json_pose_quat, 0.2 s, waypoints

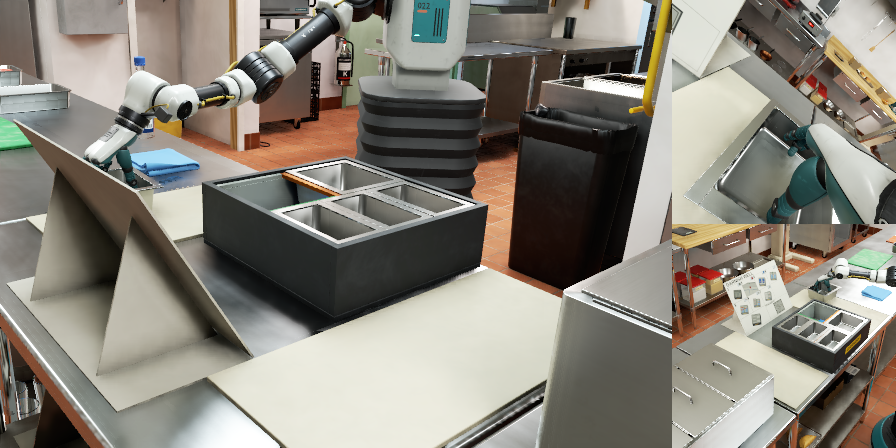R 465 -687 947, -2 3 -100, 64 -77 -3, 87, tips 7 -5 124, 24 108 123, 4 86 125, -11 106 122, -19 34 62. Base. Camera 1784 -261 1395, -94 3 -35, 1 100 4
{"arm": {"position": [0.465, -0.687, 0.947], "rotation": [0.016, -0.940, -0.341, 0.006], "gripper": 0.087, "thumb": [0.007, -0.005, 0.124], "index": [0.024, 0.108, 0.123], "middle": [0.004, 0.086, 0.125], "ring": [-0.011, 0.106, 0.122], "little": [-0.019, 0.034, 0.062]}, "base": [0.000, 0.000, 0.000]}

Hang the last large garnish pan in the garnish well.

{"arm": {"position": [0.466, -0.687, 0.964], "rotation": [0.020, -0.940, -0.341, 0.007], "gripper": 0.096, "thumb": [0.012, -0.033, 0.112], "index": [0.026, 0.116, 0.120], "ring": [-0.014, 0.123, 0.114], "little": [-0.018, 0.033, 0.062]}}
